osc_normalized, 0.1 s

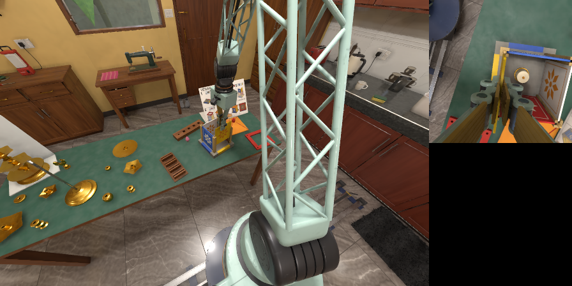R 626 -138 1000, -1 1 -100, 97 23 -1, 3. Camera 51 177 1585, 60 -28 -75, -42 -91 0

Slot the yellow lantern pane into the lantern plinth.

[0.004, -0.002, -0.097, 0.000, 0.000, 0.000, 1.00]
